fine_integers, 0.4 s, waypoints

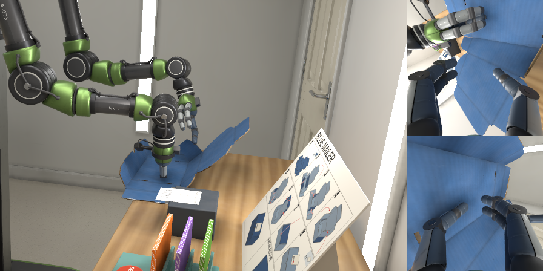R 514 -13 31, -7 76 -65, -11 64 76, 23, tips 0 -21 145, 12 19 147, -12 20 146. L 576 60 122, 23 -78 -59, 30 63 -71, 65, tips 0 42 145, 12 -40 146, -12 -40 146. Base. Camera 722 -1307 503, -7 96 -27, 99 10 9
51438,-1300,3148,1946,-28333,-13060,2343,0,-2097,14527,1151,1942,14669,-1152,1969,14631,57603,6014,12176,2520,25192,-11930,6520,0,4185,14521,1151,-4045,14639,-1152,-4045,14640,0,0,0

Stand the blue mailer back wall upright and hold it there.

51181,-1431,2518,1872,-28285,-13002,4334,0,-4060,14788,1151,1925,14635,-1152,2004,14641,57863,9409,11015,8010,23417,-10675,8304,0,5089,14515,1152,-4930,14632,-1151,-4930,14632,0,-1,-1
